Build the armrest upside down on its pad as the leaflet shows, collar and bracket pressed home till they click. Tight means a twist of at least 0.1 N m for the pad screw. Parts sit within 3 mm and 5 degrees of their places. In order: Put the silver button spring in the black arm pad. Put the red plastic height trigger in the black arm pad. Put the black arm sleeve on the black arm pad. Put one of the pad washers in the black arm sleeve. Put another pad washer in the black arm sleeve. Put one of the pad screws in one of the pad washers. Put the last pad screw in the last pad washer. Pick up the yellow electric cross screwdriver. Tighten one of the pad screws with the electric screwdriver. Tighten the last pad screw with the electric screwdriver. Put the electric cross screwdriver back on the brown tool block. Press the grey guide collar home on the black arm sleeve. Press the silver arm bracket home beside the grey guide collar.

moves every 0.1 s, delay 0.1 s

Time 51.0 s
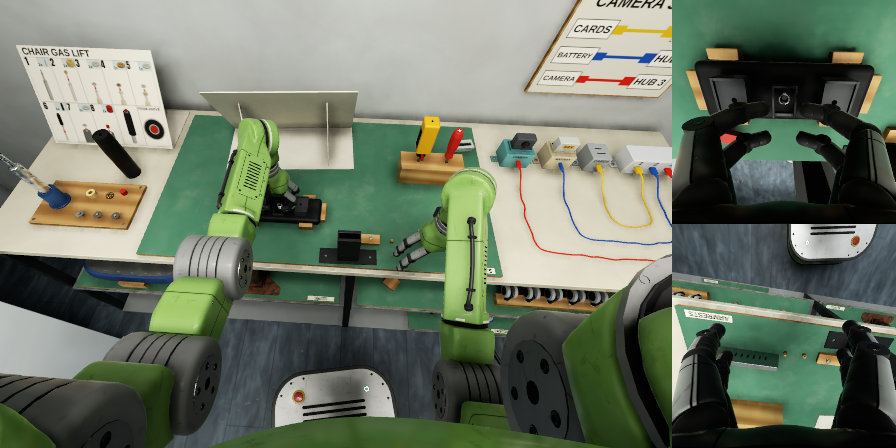C560 R557670321500600500400500490126t518426647i518574647m482574647r482426647e549629247 L460686369500600500600500492048t518532641i518468641m482468641r482532641e455615292

Lt500529503m500466502
L499499499t500518499i500483498m500483498r500517498
Lt500507498
Li500498499m500498499
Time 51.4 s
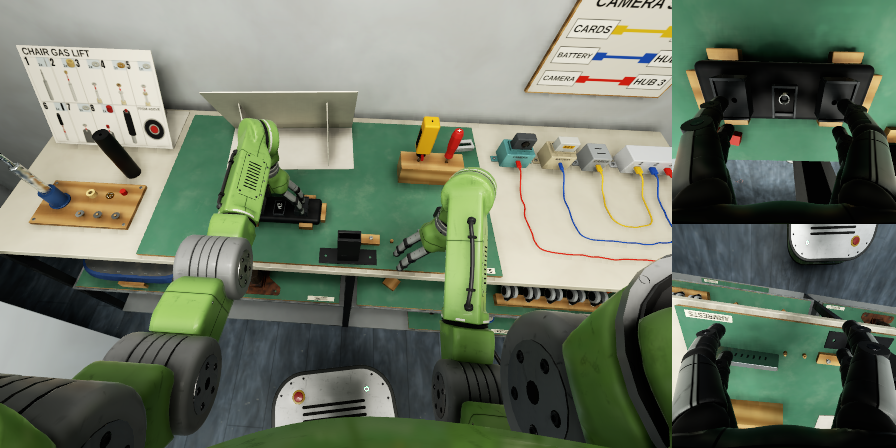C560 R557670321500600500400500490126t518426647i518574647m482574647r482426647e549629247 L460686369500600500600500492126t518571648i518427647m482428647r482572647e455615292

L500498499500498500500t500496499i500502499m500502499r500498499
L500494499501491500500t500490500i500508500m500508500r500492500
L499489498502483500500t500487500i500511500m500512500r500489500
L496486496502475500500t500489500i500511500m500512500r500489500
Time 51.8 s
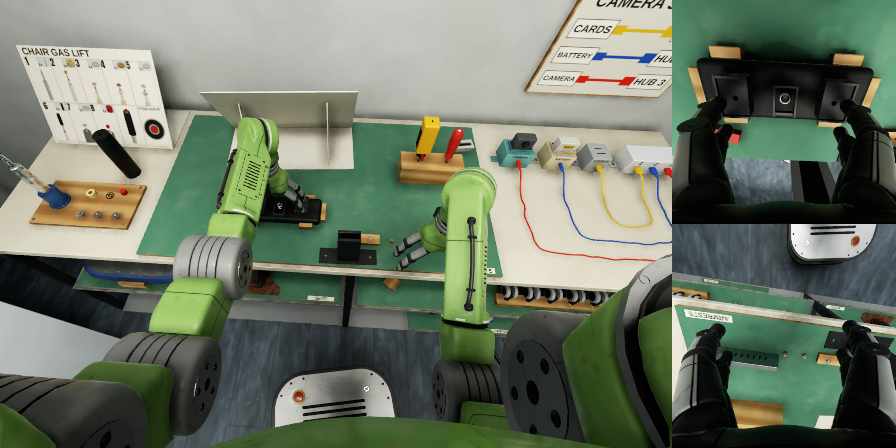C560 R557670321500600500400500491126t518426647i518574647m482574647r482426647e549629247 L460685369500600501600500498123t518569647i518429647m482430647r482570647e455615292

L493484494502469500500t500493500i500510500m500511500r500489500
L490485492502467501500t500496500i500510500m500511500r500489500
L487488491502467501500t500496500i500510500m500511500r500489500
L486491490502467501500t500495500i500510500m500504500r500496500
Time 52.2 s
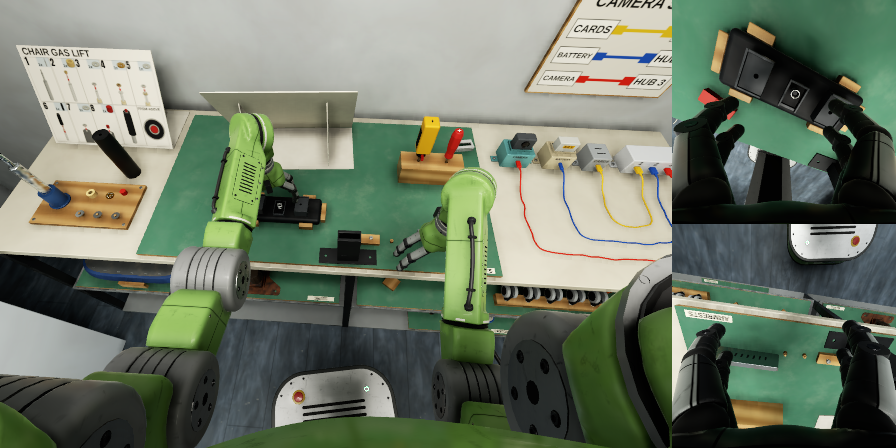C560 R557670321500600500400500491126t518426647i518574647m482574647r482426647e549629247 L457678367498600505588500547096t518557647i518444647m482446647r482554647e453618286

L485494488501466502500t500494500i500503500m500504500r500496500
L484497488501466502500t500493500i500504500m500503500r500497500
L483499488501466502500t500499501i500506500m500508500r500492500
L483501488501467503500t500487500i500526497m500526497r500474497
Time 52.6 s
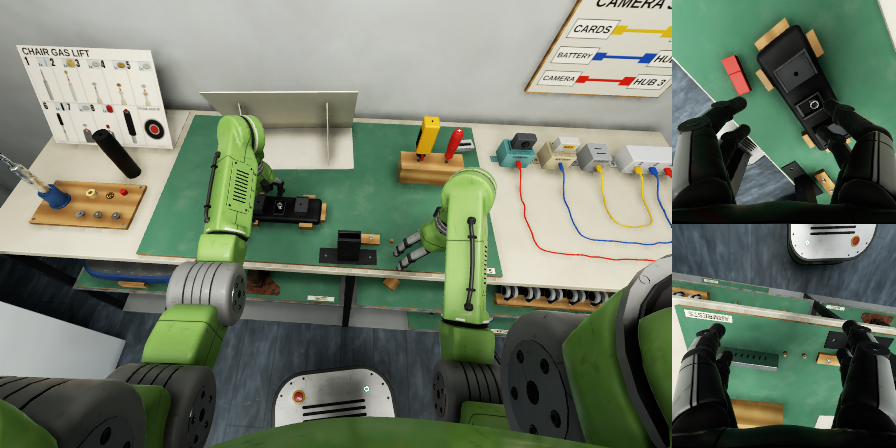C560 R557670321500600500400500491126t518426647i518574647m482574647r482426647e549629247 L451676363494600505559499581084t518550647i518450647m482451647r482550647e452621283

L484502489500467503500t500499500i500501500m500500499r500499500
L484503489500466503500t500499499i500495500m500494500r500505500
L484504489500466503500
L485505489500466503500
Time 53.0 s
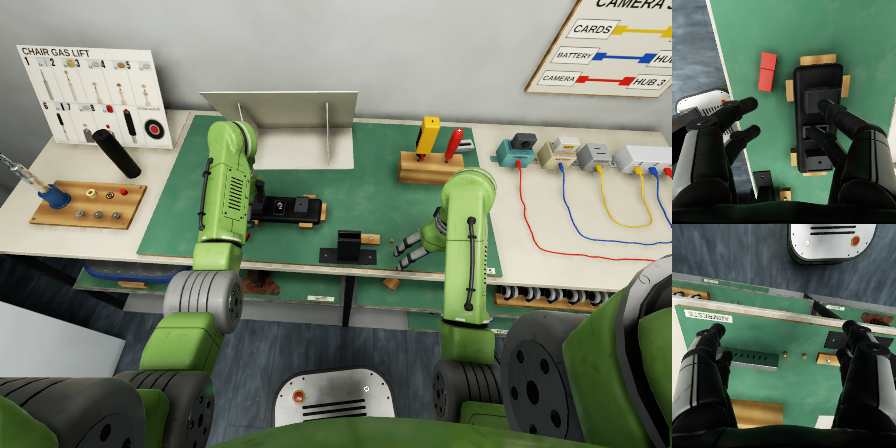C560 R557670321500600500400500491126t518426647i518574647m482574647r482426647e549629247 L443677358488599502511500599071t518546647i518459647m482459646r482541647e451623280

L485506489499466503500
L485507490499467503500
L485509490499467503500
L486511491498466502500
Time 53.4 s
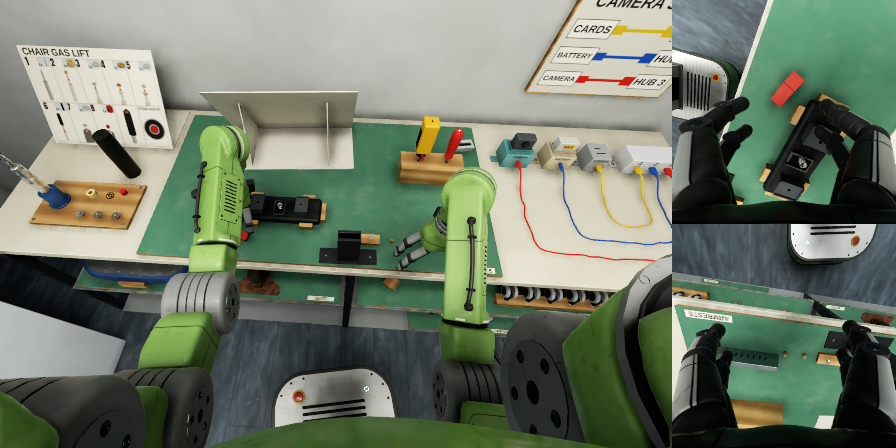C560 R557670321500600500400500491126t518426647i518574647m482574647r482426647e549629247 L436680354485599494461500592078t518547647i518453647m482453647r482547647e449624280

L487512492498467502500
L489514493498467502500
L492515494498469502500
L495513496499475501500
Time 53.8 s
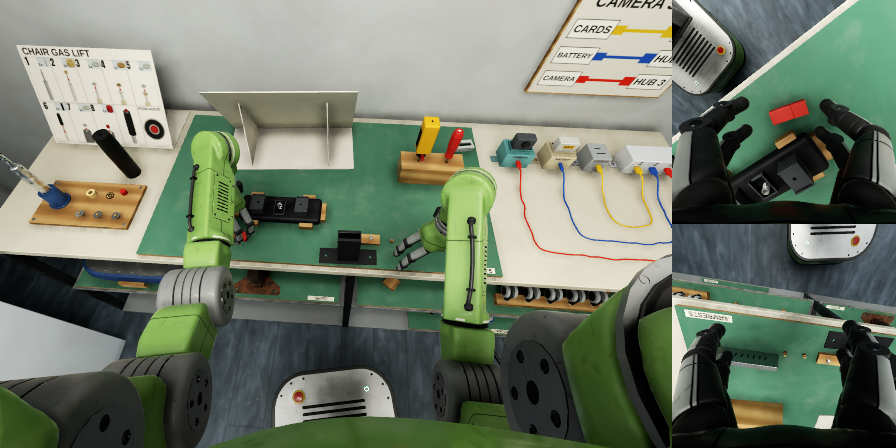C560 R557670321500600500400500491126t518426647i518574647m482574647r482426647e549629247 L430686350488598483417500556078t518547647i518453647m482453647r482547647e445625284

L498509498499482500500
L500504499500491500500
hold
hold
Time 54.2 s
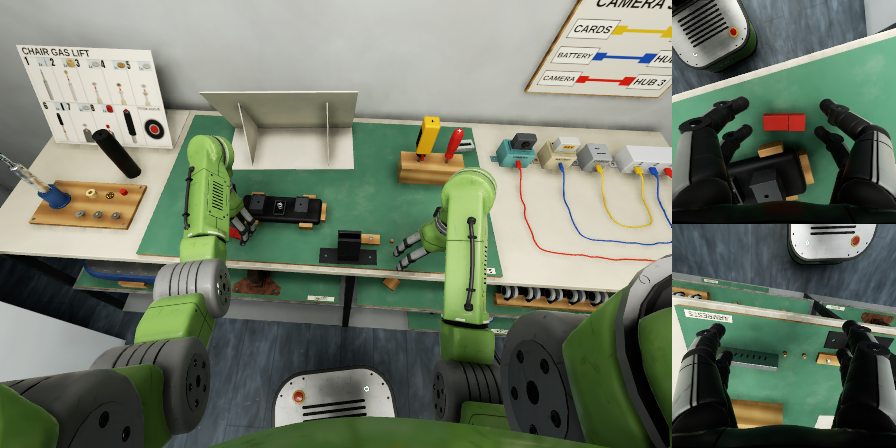C560 R557670321500600500400500491126t518426647i518574647m482574647r482426647e549629247 L430690349492597479407500536078t518547647i518453647m482453647r482547647e444625285

hold
hold
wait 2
L500510500500499500500
L500519500499498500500
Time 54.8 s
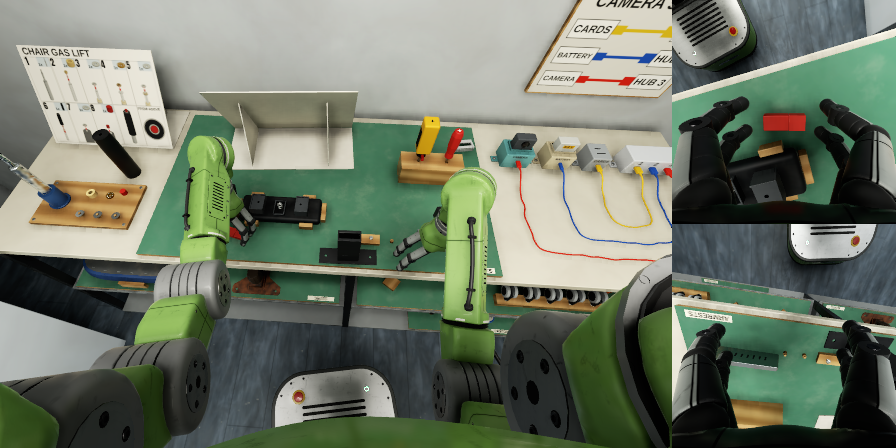C560 R557670321500600500400500490126t518426647i518574647m482574647r482426647e549629247 L430690349492598480407500536078t518547647i518453647m482453647r482547647e444626286

L499519499499498500500
L499514499
L500508499
L501502499501500500500
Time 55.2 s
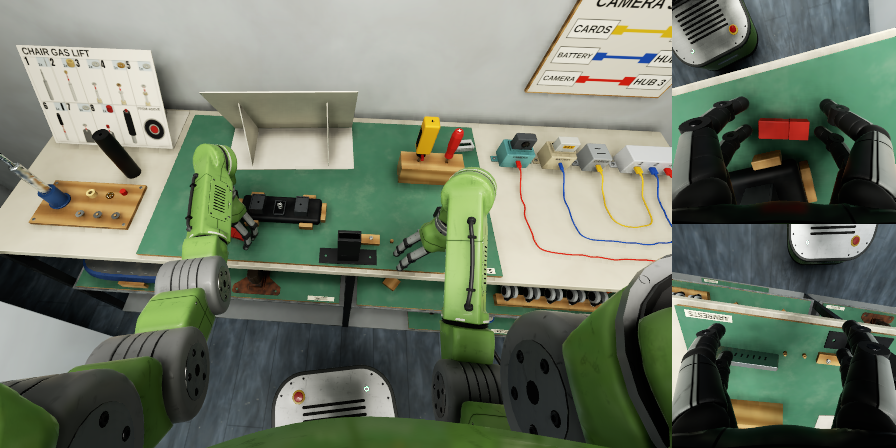C560 R557670321500600500400500491126t518426647i518574647m482574647r482426647e549629247 L429698349492597478406500534078t518547647i518453647m482453647r482547647e444626287

Lr500501500
hold
L500500499t500496500i500502500m500503500r500497500
Lt500491500i500508500m500508500r500492500
Lt500488500i500511500m500512500r500488500
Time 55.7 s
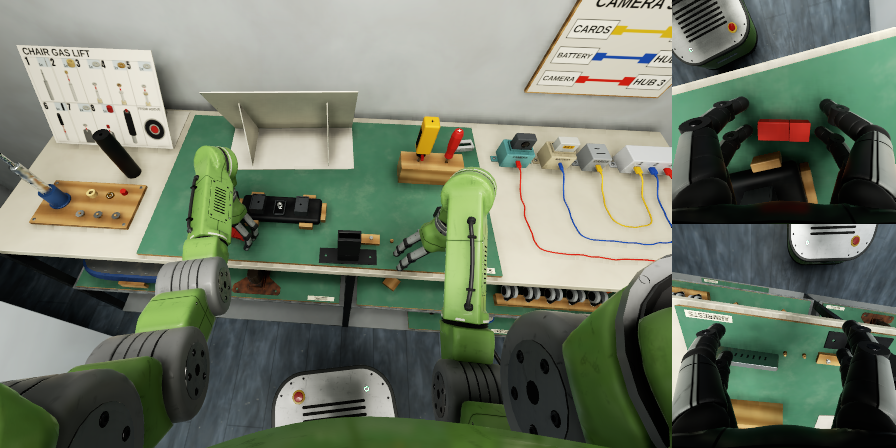C560 R557670321500600500400500491126t518426647i518574647m482574647r482426647e549629247 L430698350492597479406500534076t518546647i518453647m482454647r482547647e444626287

Lt500489500i500512500m500512500r500488500
Lt500496500i500505500m500505500r500490500
Lt500497500i500505500m500501500r500499500
Li500504499m500506499r500495499
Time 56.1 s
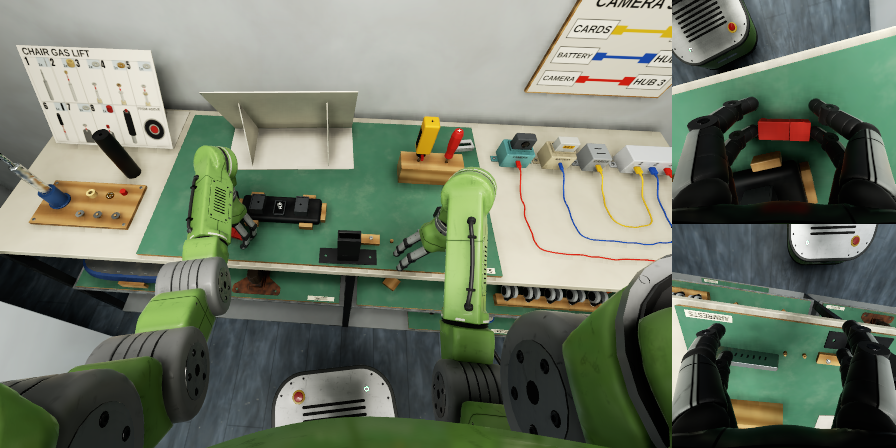C560 R557670321500600500400500490126t518426647i518574647m482574647r482426647e549629247 L430698350492597479406500534054t518535647i518464647m482461647r482539647e444626287

Lt500493499i500510498m500512499r500488499
Lt500490498i500515497m500518497r500482497
Lt500491498i500513497m500518497r500481497
Lt500504501i500494501m500505500r500494500
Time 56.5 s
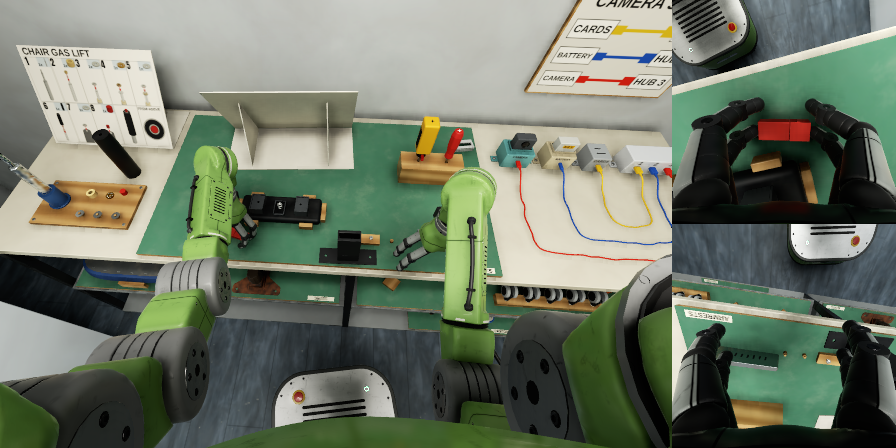C560 R557670321500600500400500491126t518426647i518574647m482574647r482426647e549629247 L430698350492597479406500534040t518529646i518473645m482463646r482539646e444626287

Lm500505500r500493500
Lm500506500r500492500
Lm500508500r500491500
Lt500501500m500509500r500490500
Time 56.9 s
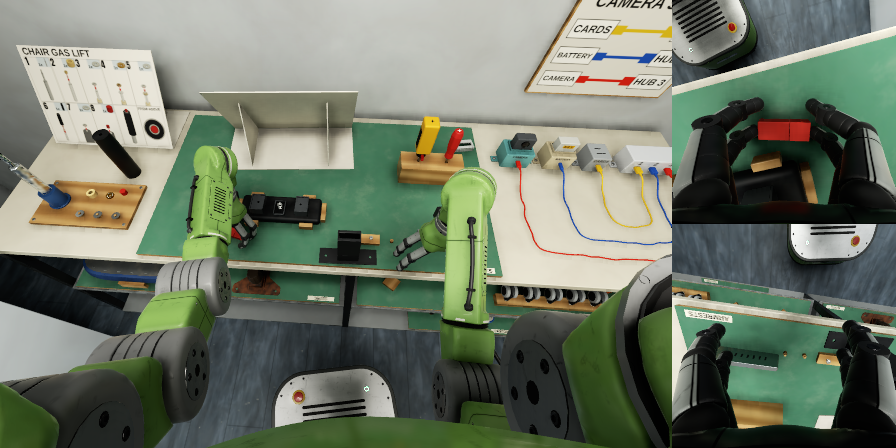C560 R557670321500600500400500491126t518426647i518574647m482574647r482426647e549629247 L430698350492597479406500534047t518532647i518469646m482462647r482538647e444626287

L500499499m500510500r500489500
L499490499m500511499r500488499
L496481499m500512499r500487499
L484482500m500513498r500487498
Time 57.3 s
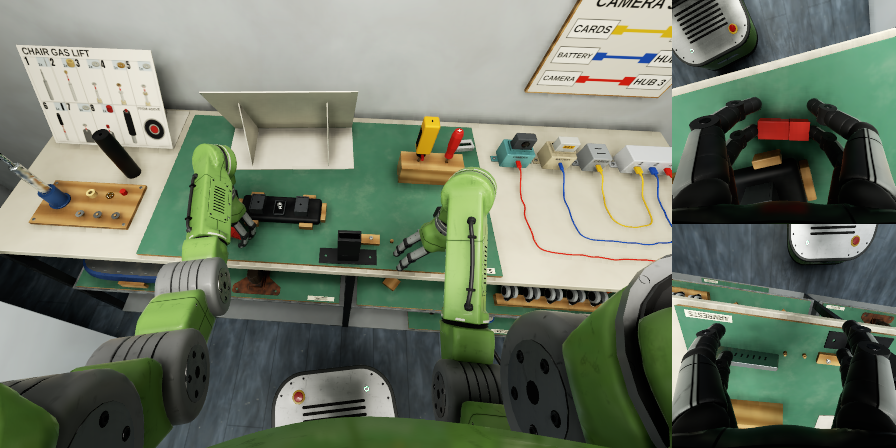C560 R557670321500600500400500491126t518426647i518574647m482574647r482426647e549629247 L429694349492597479406500534050t518533647i518467646m482462648r482538648e444626286

L471489501m500514498r500486498
L461497502m500515497r500485497
L459503502m500516497r500484497
L470509501m500517497r500483497
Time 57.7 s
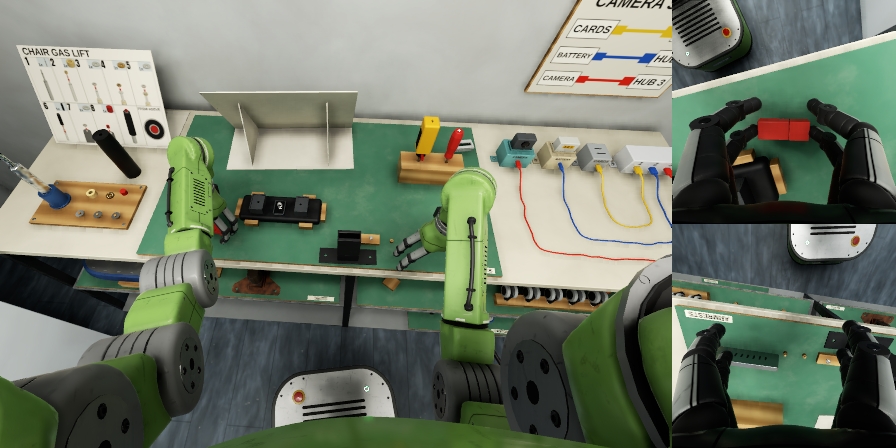C560 R557670321500600500400500490126t518426647i518574647m482574647r482426647e549629247 L414693351493597478406501534050t518533647i518467646m482462647r482537647e437622290

L484512500m500518497
L495512499r500482496
L500509499m500519496r500481496
L501505499m500520496
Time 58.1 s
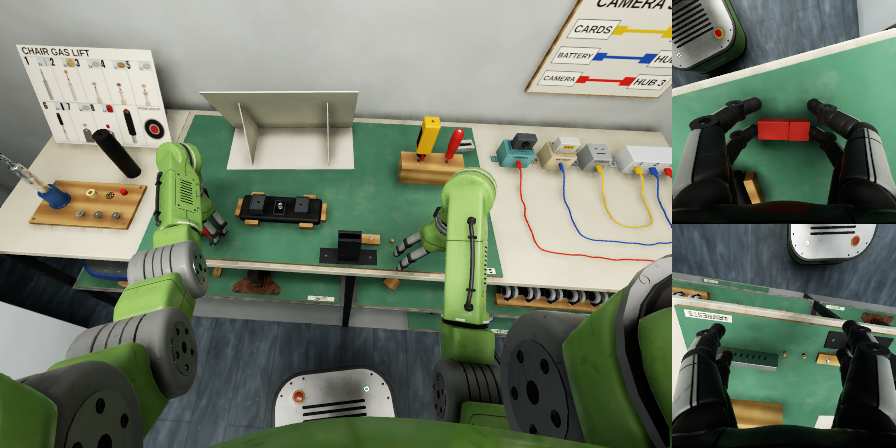C560 R557670321500600500400500491126t518426647i518574647m482574647r482426647e549629247 L410698351493597478406500534050t518533647i518467646m482462647r482537647e435622291

Lm500521496r500480496
Lm500522495r500479495
Lm500523495
Lm500524494r500478495
L501500499t500504500i500496500m500521495r500482496
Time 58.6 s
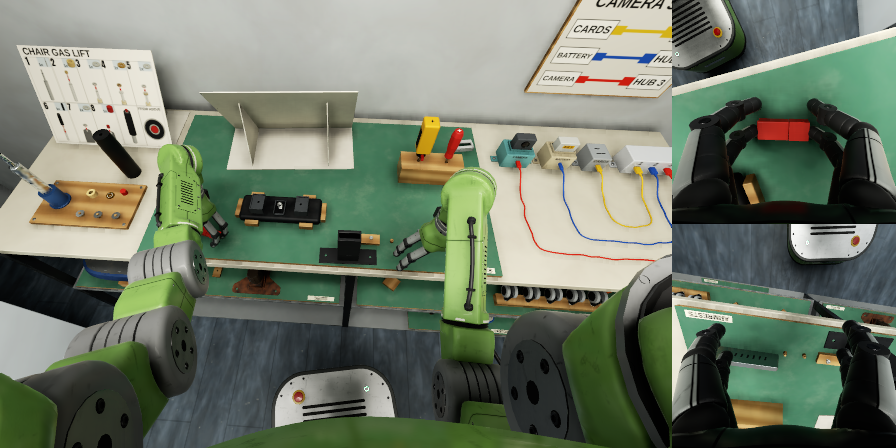C560 R557670321500600500400500491126t518426647i518574647m482574647r482426647e549629247 L409698351492597478406500534050t518533647i518467646m482462647r482537647e435622292

Lt500510500i500490500m500515497r500487497
Lt500514500i500486500m500509498r500493498
Lm500507498r500495499
Li500493500m500505499r500496499
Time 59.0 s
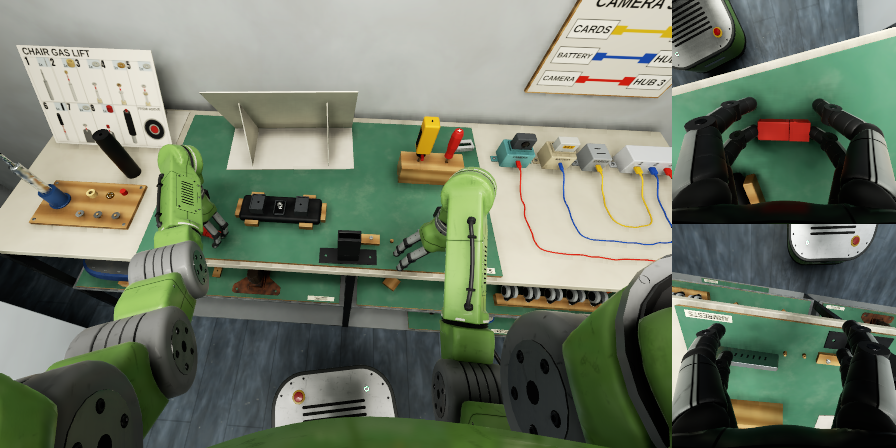C560 R557670321500600500400500491126t518426647i518574647m482574647r482426647e549629247 L410698351492597478406500534066t518541647i518459646m482462646r482538646e435622291

Lm500503500r500498500
Lm500501500r500499500
Lm500499500r500501500
Lm500498500r500502501
Lm500497501r500504501
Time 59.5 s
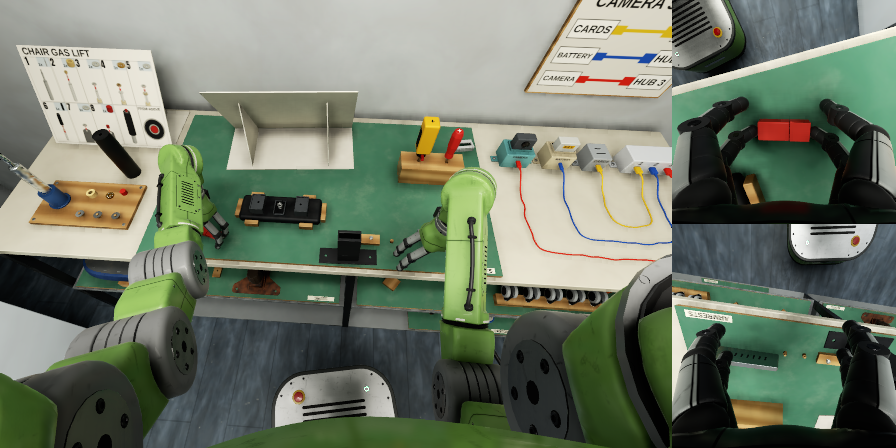C560 R557670321500600500400500491126t518426647i518574647m482574647r482426647e549629247 L410698351492597478406500534078t518547647i518453646m482460646r482540646e435622291

Lm500496501r500505501
Lm500494501r500507501
Lm500494500r500507500
Lm500494500r500507500
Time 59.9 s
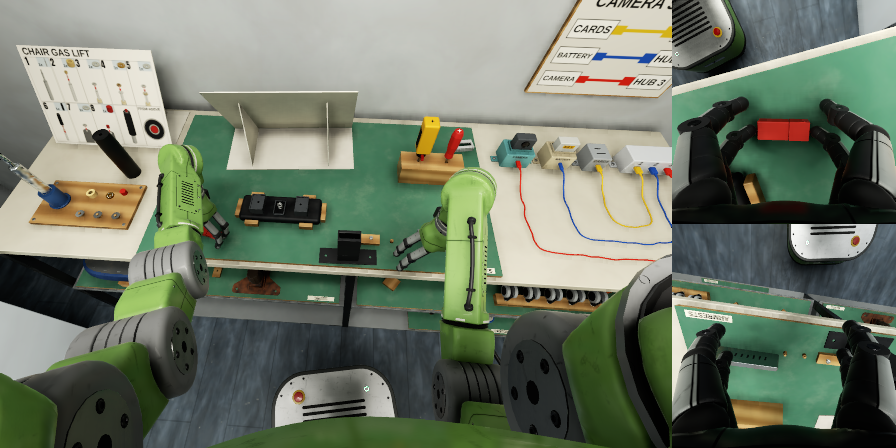C560 R557670321500600500400500490126t518426647i518574647m482574647r482426647e549629247 L410698351492597479406500534078t518547647i518453646m482456647r482543647e435622291

Lm500494500r500507500
Lr500506500
hold
Lm500497499r500504500
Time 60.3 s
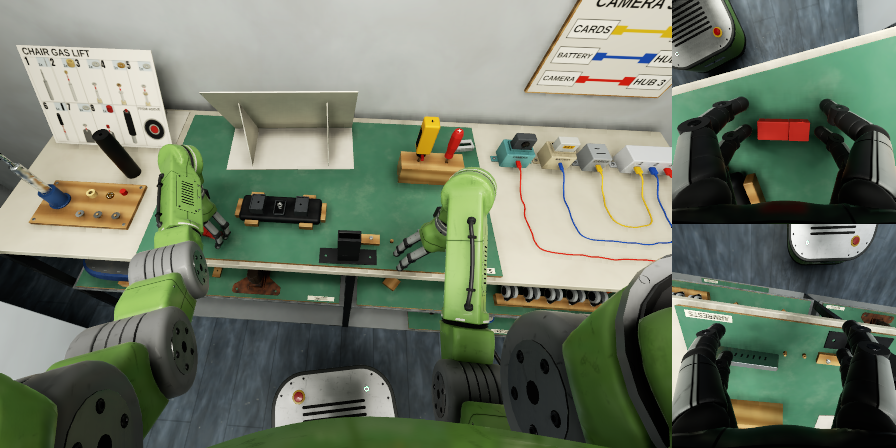C560 R557670321500600500400500491126t518426647i518574647m482574647r482426647e549629247 L410698351492597479406500534078t518547647i518453646m482452647r482549647e435622291

Lm500498499
hold
L500498499m500501500
L500491499m500502500r500501499
L500483499r500499500
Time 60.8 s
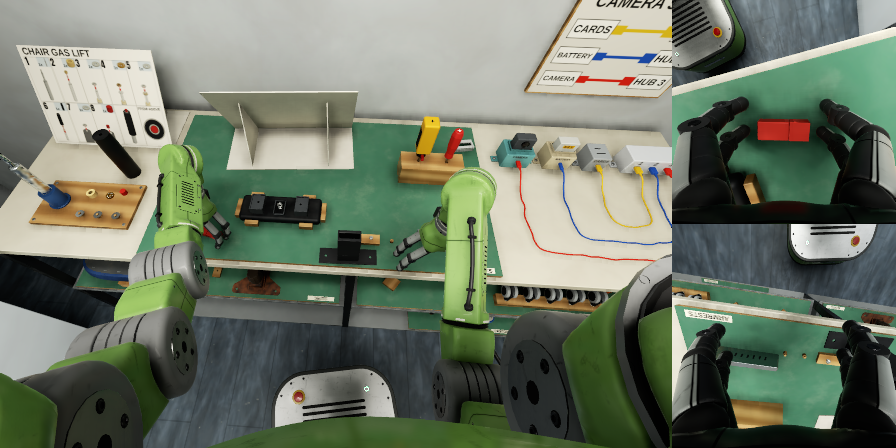C560 R557670321500600500400500490126t518426647i518574647m482574647r482426647e549629247 L410697351492597478406500534078t518547647i518453646m482450646r482550647e435622291

L500480499r500497500
L500482499
L500489498
hold
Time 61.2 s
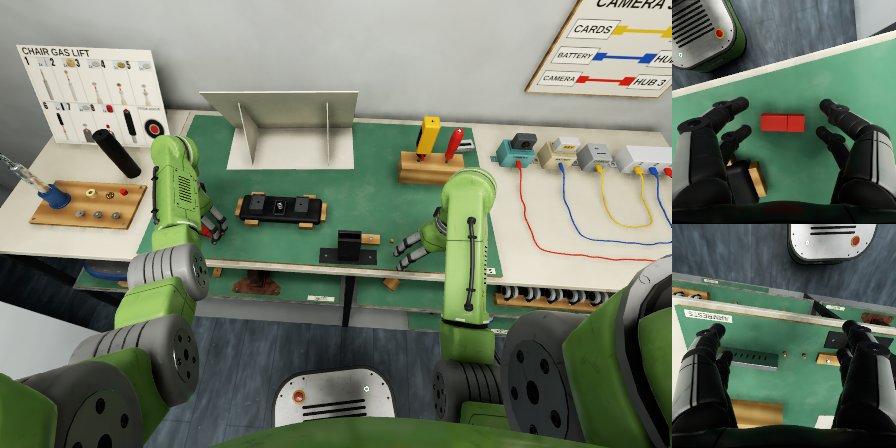C560 R557670321500600500400500491126t518426647i518574647m482574647r482426647e549629247 L410690351492597479406500534078t518547647i518453646m482452646r482548647e435621290

hold
hold
L501499500501510499500t500496500i500506500m500506500r500495500
L502499501503520499500t500490500i500511500m500512500r500489500
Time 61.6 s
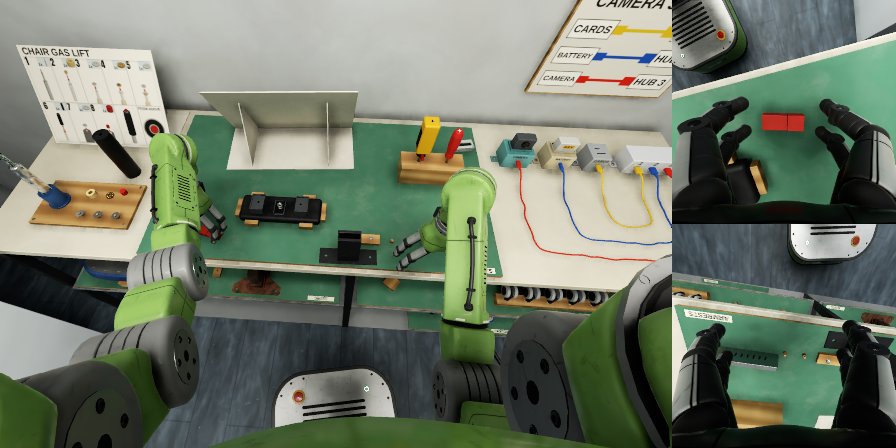C560 R557670321500600500400500491126t518426647i518574647m482574647r482426647e549629247 L409690351492597479407500536078t518547647i518453646m482452646r482548647e435622290

L502499501504527498500t500490500i500512500m500513500r500488500
L502499500504531498500t500490500i500512500m500512500r500488500
L502500501504532497500t500489500i500511500m500511500r500488500
L501500501503532496500t500491499i500512498m500512499r500487498
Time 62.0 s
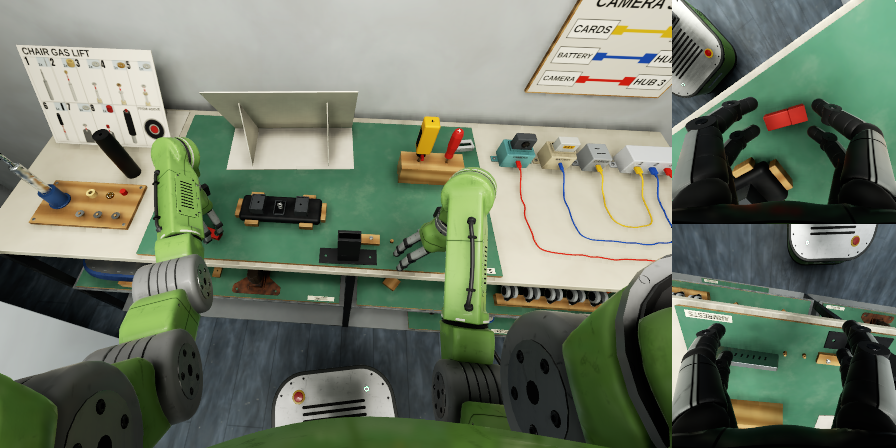C560 R557670321500600500400500491126t518426647i518574647m482574647r482426647e549629247 L410690352488599488430500571054t518536647i518466647m482466646r482535647e437625284

L500500502503532496500t500499500i500501500m500501500r500499500
L501500502502533496500t500498500i500501500m500502500r500499500
L501499501502533496500t500488497i500515496m500515496r500484496
L501499501501532495500t500498500i500501500m500501500r500499500
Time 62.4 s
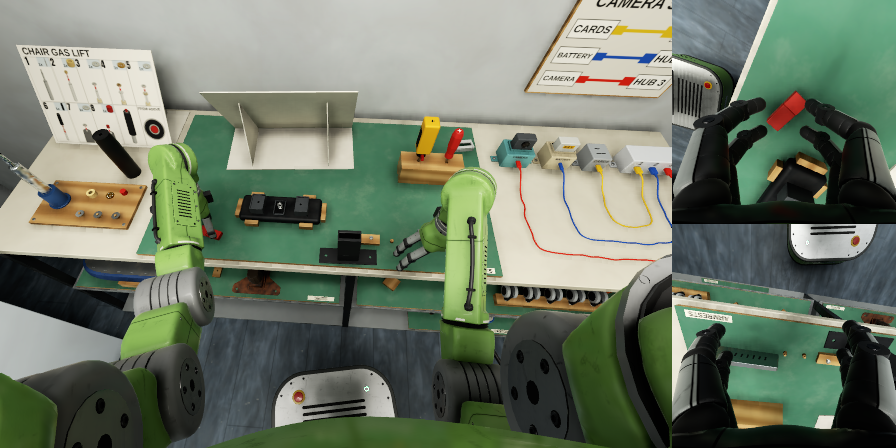C560 R557670321500600500400500491126t518426647i518574647m482574647r482426647e549629247 L411690353491600497473500596043t518530647i518471646m482471646r482529646e437627280

L501499502501532495500t500494499i500508499m500508499r500492498
L501500502500532495500t500505501i500492502m500492502r500508502
L500500501500527496500t500503501
L500499501500520497500
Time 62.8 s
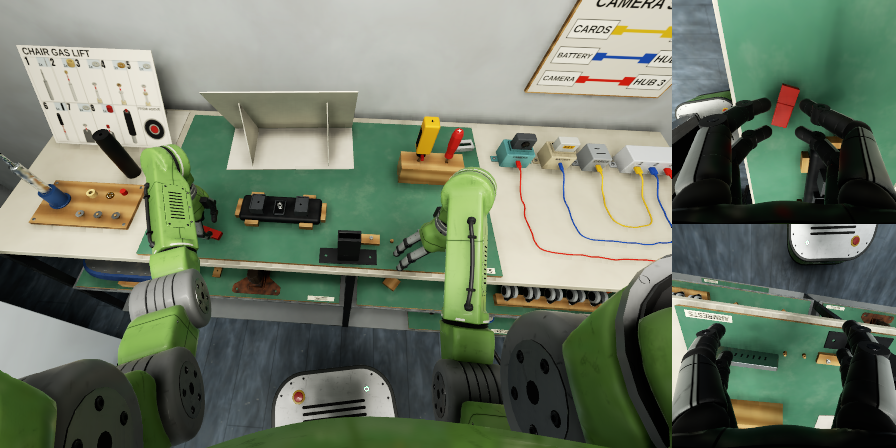C560 R557670321500600500400500490126t518426647i518574647m482574647r482426647e549629247 L411690355498600500520500598032t518525646i518476646m482477645r482523646e436625281

L501499500500511499500i500497501m500497501
hold
hold
L500499499
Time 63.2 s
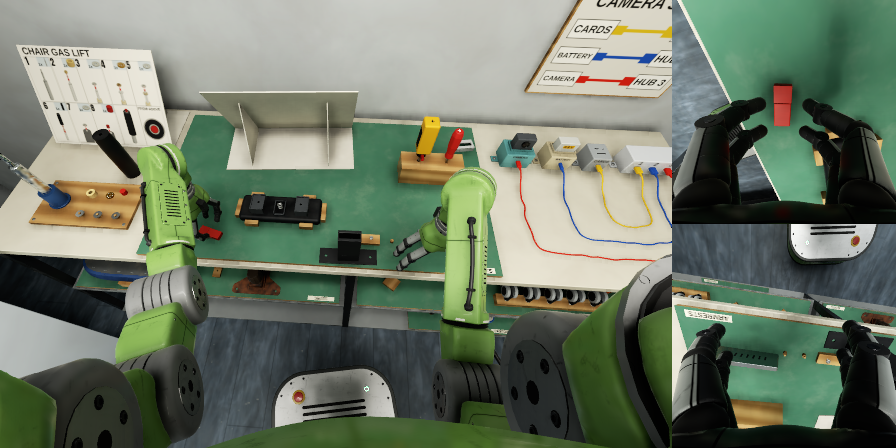C560 R557670321500600500400500491126t518426647i518574647m482574647r482426647e549629247 L411690355500600500534500594040t518528647i518472647m482472647r482527646e435625281

hold
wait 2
L500510498
L500519497500501499500
L500519497
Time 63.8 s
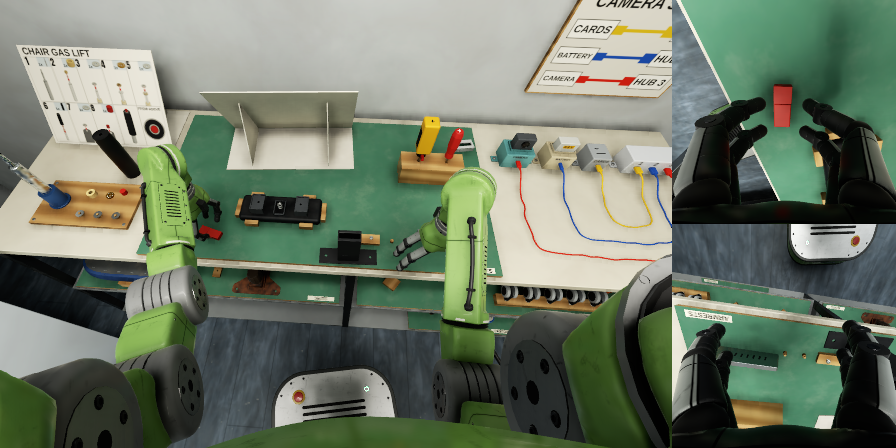C560 R557670321500600500400500491126t518426647i518574647m482574647r482426647e549629247 L411692355500600500534500594040t518528647i518472647m482472647r482527646e435625281

L501514498
L501507499
hold
L500500499
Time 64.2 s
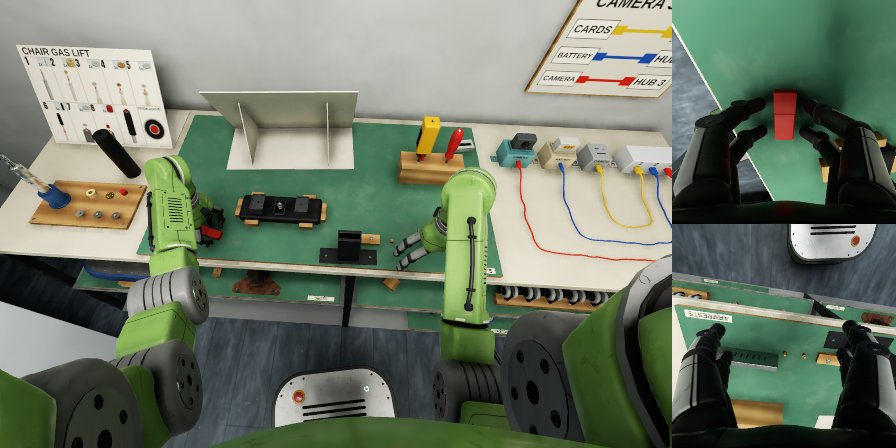C560 R557670321500600500400500491126t518426647i518574647m482574647r482426647e549629247 L411698354501600500535500594040t518528647i518472647m482472647r482527646e435626282

hold
Lt500497500i500503500m500503500r500497500
Lt500495500i500505500m500505500r500495500
Lt500495500i500505500m500505500
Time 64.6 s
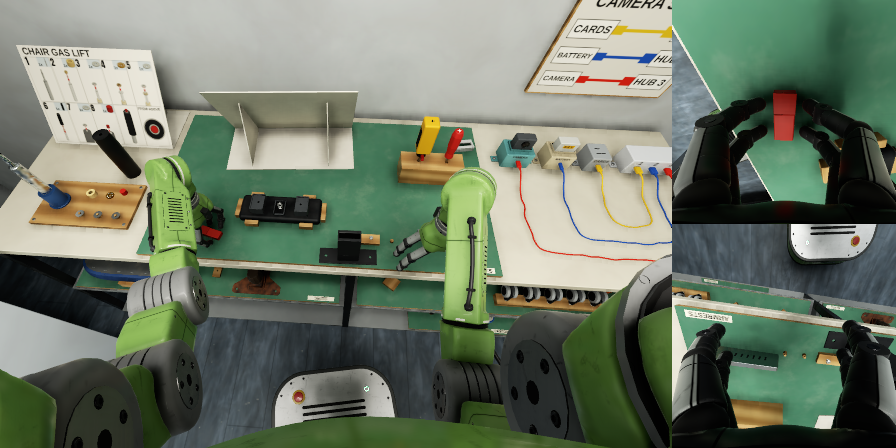C560 R557670321500600500400500491126t518426647i518574647m482574647r482426647e549629247 L411699354501600500535500594038t518527647i518473647m482473647r482526646e435626282

Lt500495500i500505500m500505500r500495500
Lt500495500i500505500m500505500r500495500
Lt500495500i500505500m500505500r500495500
Lt500495500i500505500m500505500r500495500
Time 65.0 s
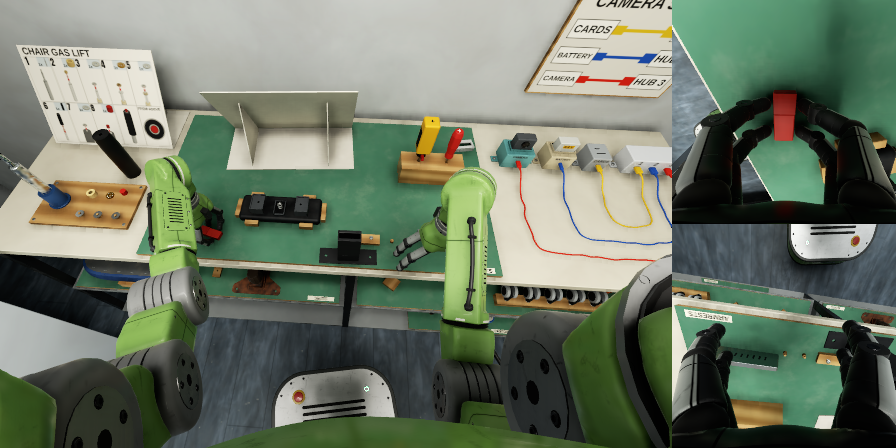C560 R557670321500600500400500490126t518426647i518574647m482574647r482426647e549629247 L411699354501600500535500594025t518520647i518479647m482479647r482521646e435626282

Lt500495500i500505500m500505500r500495500
Lt500497499i500504499m500504499r500497499
Lt500493497i500511496m500510496r500491496
Lt500489495i500517493m500516493r500485493
Lt500488495i500518493m500517493r500483493
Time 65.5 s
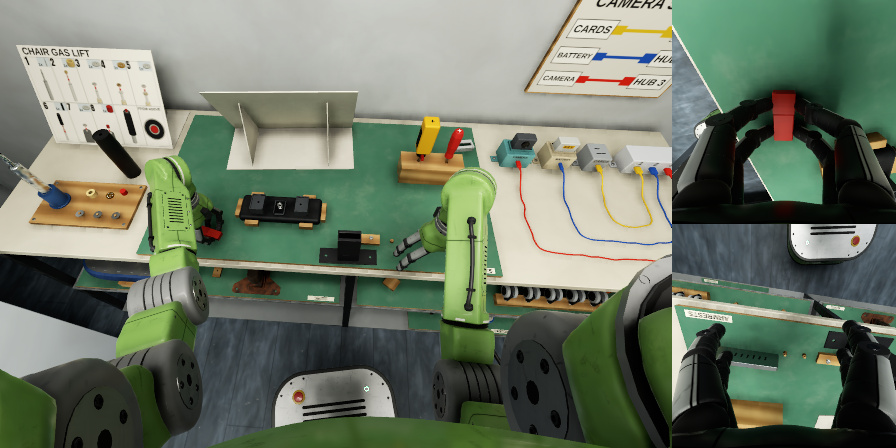C560 R557670321500600500400500491126t518426647i518574647m482574647r482426647e549629247 L411699354500600500535500594020t518517647i518481647m482482646r482518646e435626282

Li500517493r500484494
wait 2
L501487499500502500500
L504476500500505500500
L515472504500514500500
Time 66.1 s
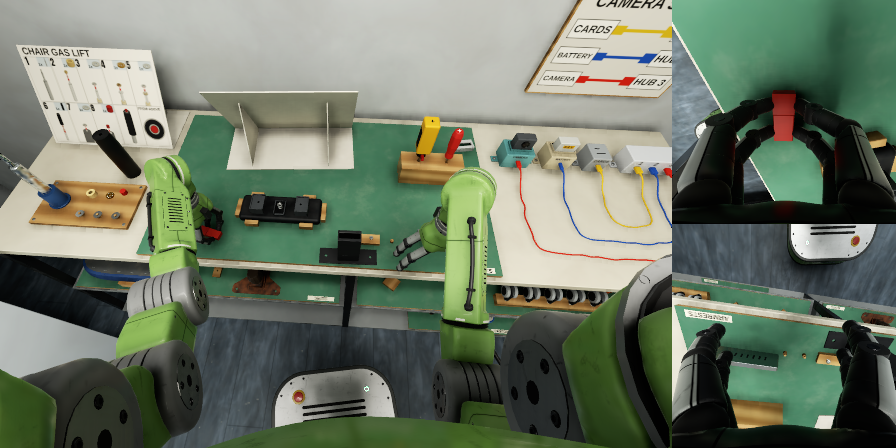C560 R557670321500600500400500491126t518426647i518574647m482574647r482426647e549629247 L411695354500600500537500593019t518517646i518482646m482482646r482518646e436626281

L527474506499523500500
L536476510500528500500
L542480512500530500500
L545483513500531500500
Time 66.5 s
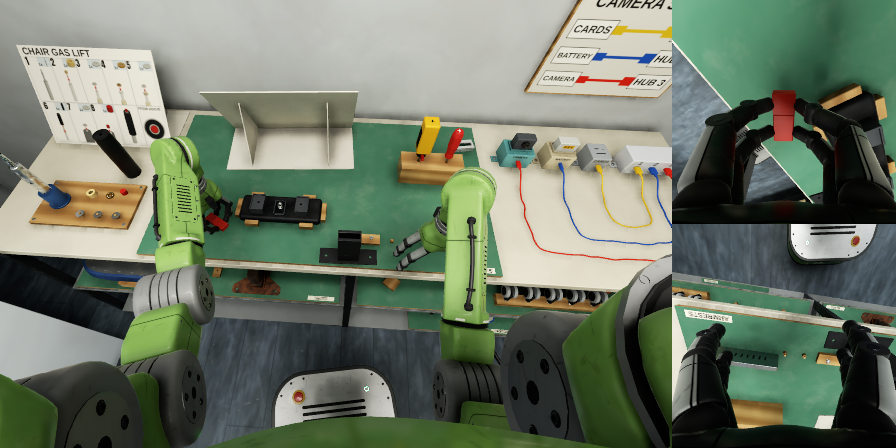C560 R557670321500600500400500491126t518426647i518574647m482574647r482426647e549629247 L424685358500600500567500575019t518517646i518482646m482482646r482518646e441623283

L545485512500531500500
L546487512500531500500
L546490512500531499500
L546496512500530499500
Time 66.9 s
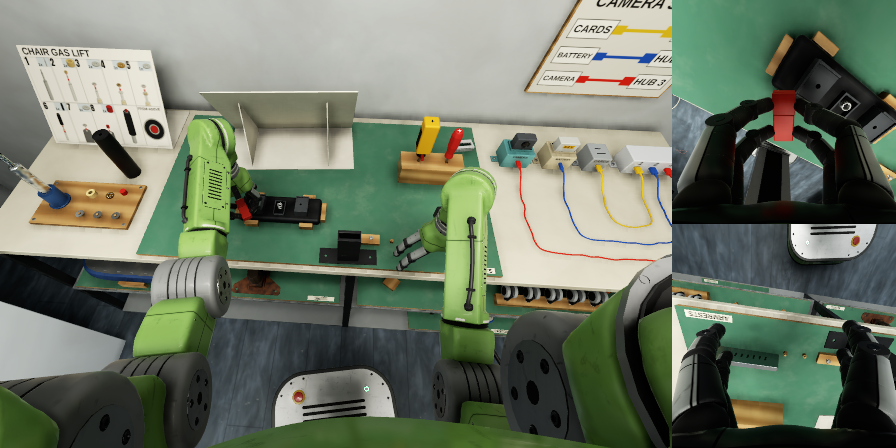C560 R557670321500600500400500491126t518426647i518574647m482574647r482426647e549629247 L441679363499600500591501541019t518517646i518482646m482482646r482518646e447620286

L542503512500528499500
L530510508500523500500
L516514504500516500500
L506510501500509499500
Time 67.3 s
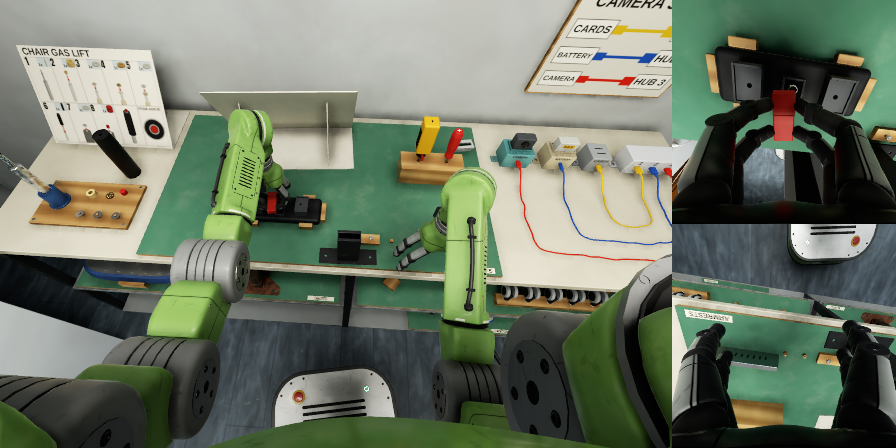C560 R557670321500600500400500491126t518426647i518574647m482574647r482426647e549629247 L459680368499600499600501500019t518517646i518482646m482482646r482518646e454616291

L501503499501503499500
hold
hold
hold
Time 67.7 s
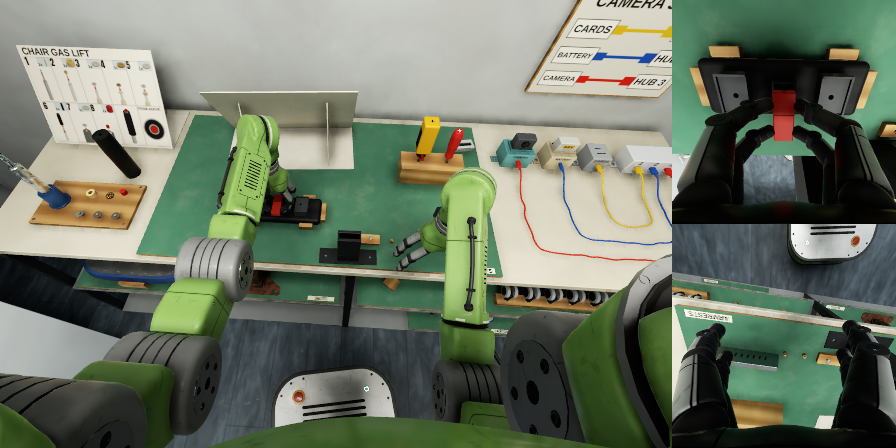C560 R557670321500600500400500490126t518426647i518574647m482574647r482426647e549629247 L461683368500600499600500492019t518517646i518482646m482482646r482518646e455617291

hold
hold
L500506499
L500513499
L500513498
